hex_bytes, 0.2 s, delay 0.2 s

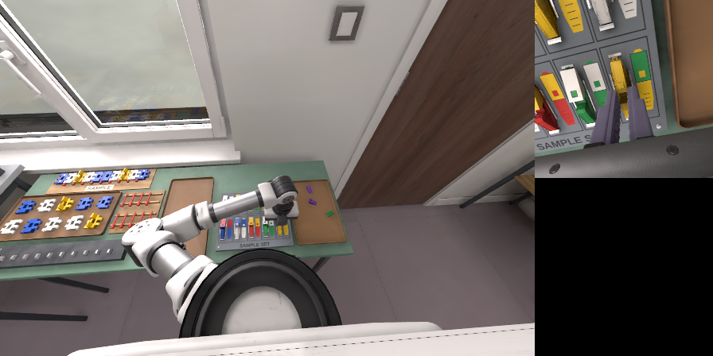R 46 678 305, 0 100 0, 100 0 6, 10. Base. Camera 720, 0 79 61, 100 0 0

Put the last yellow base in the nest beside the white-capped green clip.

8017FF80D800800800BDB800800800
